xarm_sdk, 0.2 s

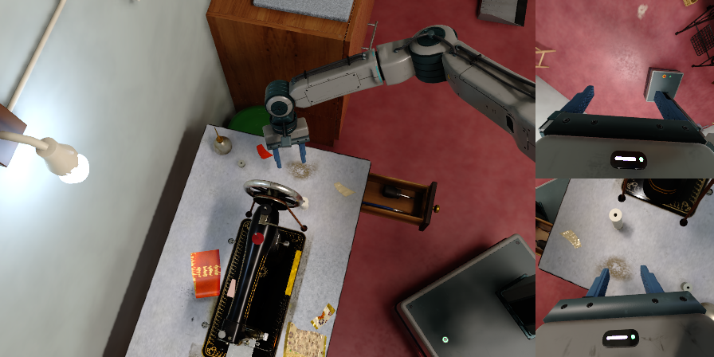R 400 -672 161, 12 39 -91, 95 -31 0, 56. L 440 618 664, 0 0 -100, 0 -100 0, 110. Camera 603 -217 1395, -9 -34 -94, -87 48 -9
right.set_servo_cartesian([400.0, -672.1, 160.7, -179.8, -24.4, 72.0])
right.set_gripper_position(431)
left.set_servo_cartesian([440.2, 618.4, 663.8, -180.0, 0.1, 0.0])
left.set_gripper_position(850)

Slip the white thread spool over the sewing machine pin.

right.set_servo_cartesian([407.6, -630.8, 158.7, -179.6, -31.6, 72.0])
left.set_servo_cartesian([440.0, 618.6, 663.8, -180.0, 0.1, 0.0])
